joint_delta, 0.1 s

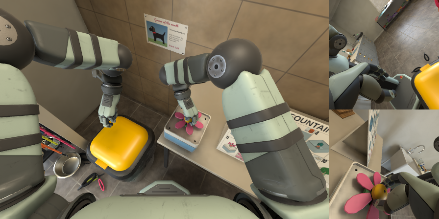R joints 118 -15 27 79 55 -70 133, 432 -107 156, 0 0 -100, -86 -51 0, 34, tips 12 17 104, 19 64 105, 4 63 105, -8 36 47. L joints 131 9 33 98 68 -66 134, 388 200 230, 1 0 -100, 96 -28 1, 34, tips 12 -16 105, 20 -63 105, 6 -63 105, -9 -34 55. Torso joints 782. Base. Head 0 57. Camera 124 1 702, 54 0 -84, 0 -100 0

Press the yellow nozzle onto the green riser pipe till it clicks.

R500501501500500501500485t502530489i499484497m500483494r500500500 L501500500501500500500500t500500500i500500500m500501500r500500500 B500500500 E499500
